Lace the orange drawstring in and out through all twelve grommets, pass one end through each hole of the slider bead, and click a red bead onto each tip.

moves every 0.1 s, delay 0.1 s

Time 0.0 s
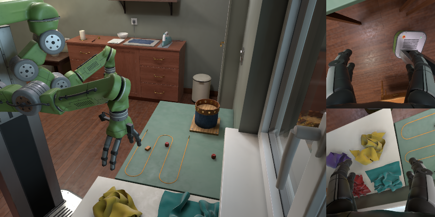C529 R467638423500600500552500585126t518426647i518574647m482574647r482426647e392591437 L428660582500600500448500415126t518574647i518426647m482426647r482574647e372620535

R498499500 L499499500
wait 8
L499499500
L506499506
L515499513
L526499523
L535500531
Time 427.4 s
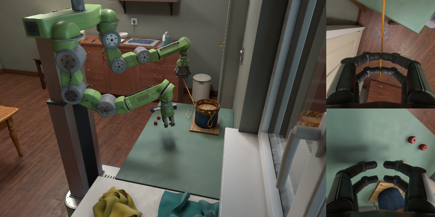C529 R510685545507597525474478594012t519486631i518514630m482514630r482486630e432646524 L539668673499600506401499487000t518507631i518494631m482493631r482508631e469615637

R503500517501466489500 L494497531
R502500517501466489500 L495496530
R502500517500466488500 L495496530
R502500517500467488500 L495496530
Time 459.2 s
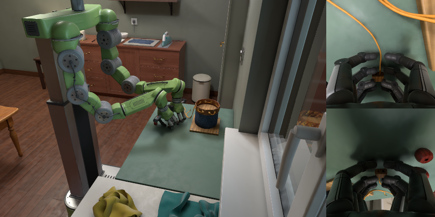C529 R513704568524593526426500568012t519486631i518514630m482514631r482485631e424659530 L524706579500600500572500431013t518514631i518486630m482486631r482514630e453653606

L503501504
Rr500499501
Rm500501501
L499499500
Lt500496500i500503500m500503500r500497500
Lt500494500i500505500m500505500r500495500
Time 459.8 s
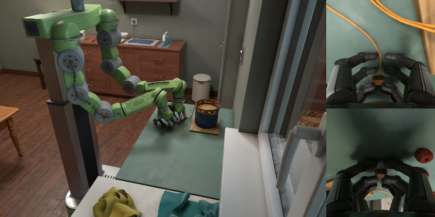C529 R513704568524593526426500568012t519486631i518514630m482514631r482485631e424659530 L525706580500600500572500431013t518514631i518486630m482486631r482514630e453653607

Rr500500501 Lm500505500
Lt500496500i500505500m500505500r500495500
Lt500496500i500505500m500505500r500495500
Lt500496500i500505500m500505500r500495500
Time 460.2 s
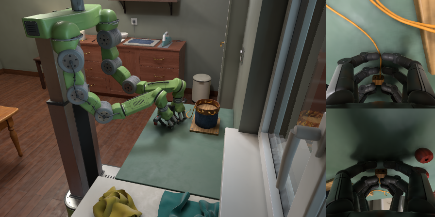C529 R513704568524593526426500568012t519486631i518514630m482514631r482486631e424659530 L525706580500600500572500431002t518508631i518490631m482491631r482510631e453653607

Lt500500499i500502499m500502499r500498499
Rm500500501 Lt500497497i500505497m500506497r500495497
Lt500496497i500506496m500506496r500494496
Li500506497r500494497
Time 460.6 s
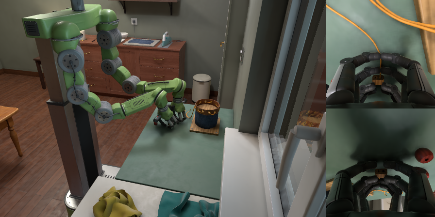C529 R513704568524593526426500568012t519486631i518514630m482515631r482486631e424659530 L525706580500600500572500431000t518506630i518494630m482494631r482507631e453653607

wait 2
L497499497
L494498494
L493498493
L493499494
